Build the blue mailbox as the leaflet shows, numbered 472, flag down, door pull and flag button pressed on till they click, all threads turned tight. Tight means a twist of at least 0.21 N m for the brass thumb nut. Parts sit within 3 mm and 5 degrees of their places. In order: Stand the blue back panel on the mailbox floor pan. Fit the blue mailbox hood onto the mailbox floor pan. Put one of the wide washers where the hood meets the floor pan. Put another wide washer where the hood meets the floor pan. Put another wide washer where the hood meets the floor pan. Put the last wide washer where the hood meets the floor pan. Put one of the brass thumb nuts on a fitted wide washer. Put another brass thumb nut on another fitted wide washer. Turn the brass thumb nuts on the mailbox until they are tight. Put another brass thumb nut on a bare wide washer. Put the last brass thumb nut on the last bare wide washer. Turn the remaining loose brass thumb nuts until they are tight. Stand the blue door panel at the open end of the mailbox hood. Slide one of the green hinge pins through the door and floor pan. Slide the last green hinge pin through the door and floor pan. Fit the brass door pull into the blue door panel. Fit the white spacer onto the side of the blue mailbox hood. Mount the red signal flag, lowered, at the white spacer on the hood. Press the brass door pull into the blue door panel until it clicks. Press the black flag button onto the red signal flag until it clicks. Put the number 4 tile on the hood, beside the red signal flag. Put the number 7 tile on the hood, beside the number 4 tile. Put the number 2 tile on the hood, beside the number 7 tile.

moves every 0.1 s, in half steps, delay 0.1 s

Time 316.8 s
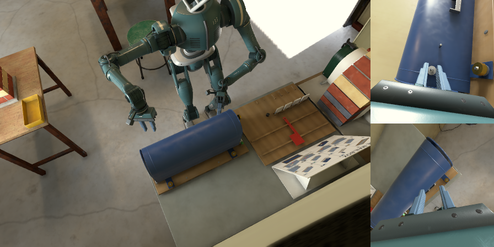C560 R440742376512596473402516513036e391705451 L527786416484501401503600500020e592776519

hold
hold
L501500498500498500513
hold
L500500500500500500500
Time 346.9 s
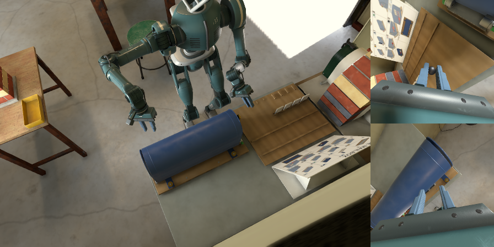C560 R440742376512596473402516513036e391705451 L571786432552567447453574548019e571786520

L444472497477516475500
L440474496476518477500
L437478497476520479500
L437480497476522483500
L436484496476524485500
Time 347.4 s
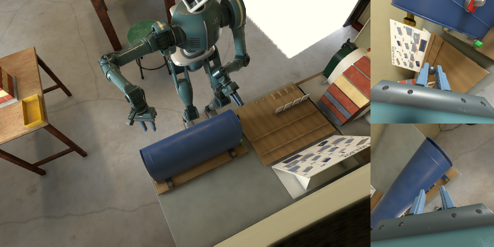C560 R440742376512596473402516513036e391705451 L555779431552542426477591536019e571787524

L433490497476526485500
L433494497477526487500
L434500495478528490500
L434508495478530490500
L434516495477530492500
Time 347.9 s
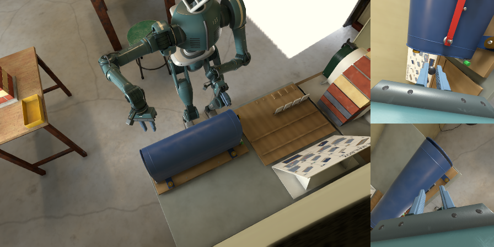C560 R440742376512596473402516513036e391705451 L537779430535520408495598519019e573787527

L436520494479530494500
L446524491482530496500
L455526490486526497500
L468524489488522498500
L477520487490518499500
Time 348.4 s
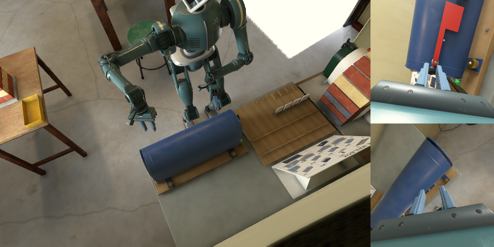C560 R440742376512596473402516513036e391705451 L524785427512504401502600504019e577786528

L489512490494512500500
L496506492498506499500
L499502496500504500500
hold
hold
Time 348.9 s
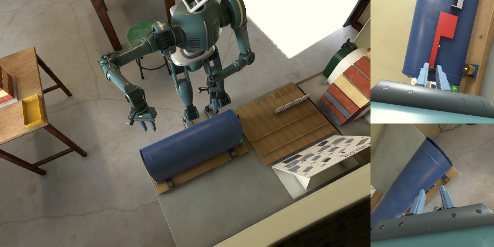C560 R440742376512596473402516513036e391705451 L523787425505501400502600501019e579786527

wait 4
L505500493
L507502487
L507502486498500499500
L507500487
L506498489
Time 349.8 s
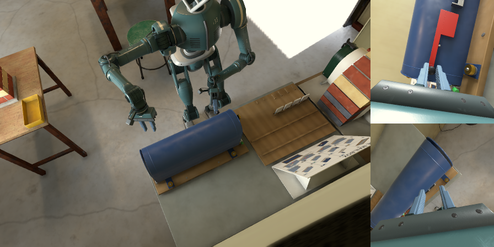C560 R440742376512596473402516513036e391705451 L524787423506500400502600500019e579785525

L503500492
L503500492
L503500492
hold
hold
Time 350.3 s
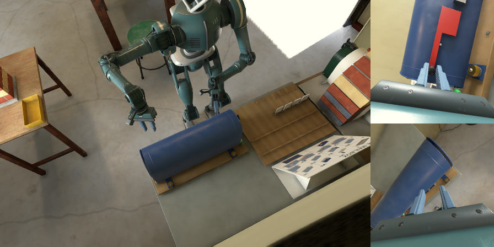C560 R440742376512596473402516513036e391705451 L525787421505500400502600500019e579785524

hold
L507500487
L511500474
L514500473
L513500477
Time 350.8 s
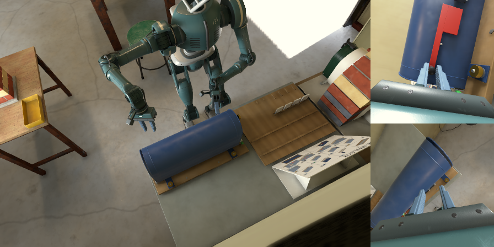C560 R440741377512596473402516513036e391705451 L526787419505500400502600500019e579784523

L515500471e505490480
L516500467
L518500466
L518500466
L518500468
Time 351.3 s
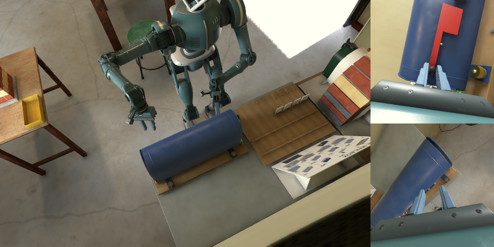C560 R439741377512595473402516513036e391705451 L526787418504500400502600500019e580783522

hold
hold
L516500472
L516500474
L512500483
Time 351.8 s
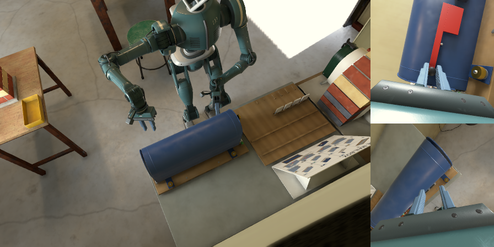C560 R439741377512595473402516513036e391705451 L526787418504500400502600500019e580783522

L506500494
L504500501
L502500505
L500500506
hold
hold
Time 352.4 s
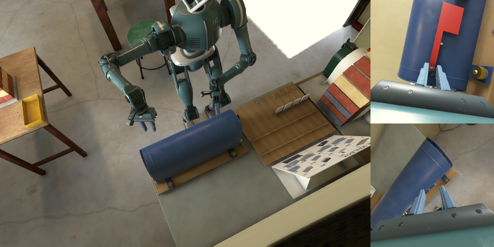C560 R440742376512596473402516513036e391705451 L526787418505500400502600500019e580784522

L500500506500498500513
hold
hold
hold
L499502510
